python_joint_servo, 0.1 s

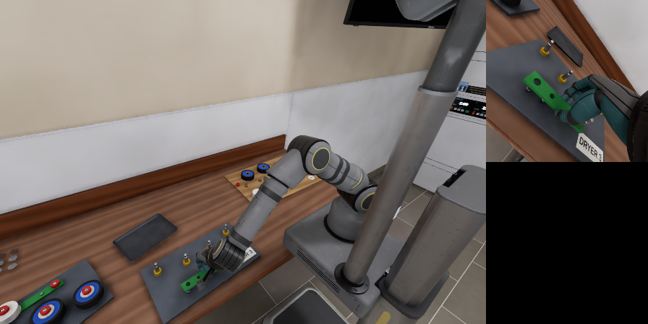R joints -68 46 18 92 115 -57 -59, 225 462 882, 1 0 -100, 100 6 0, 21, tips 13 23 104, 18 56 105, 4 57 105. Torso joints 586. Base. Camera -183 633 1540, 69 -51 -51, -58 -81 3
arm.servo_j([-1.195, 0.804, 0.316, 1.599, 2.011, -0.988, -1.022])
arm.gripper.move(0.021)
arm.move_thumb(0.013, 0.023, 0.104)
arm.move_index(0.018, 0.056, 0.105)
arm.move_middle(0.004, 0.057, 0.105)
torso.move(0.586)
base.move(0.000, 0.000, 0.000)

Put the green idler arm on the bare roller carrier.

arm.servo_j([-1.198, 0.815, 0.314, 1.590, 2.012, -0.993, -1.015])
arm.gripper.move(0.006)
arm.move_thumb(0.015, 0.042, 0.098)
arm.move_index(0.017, 0.042, 0.100)
arm.move_middle(0.004, 0.052, 0.104)
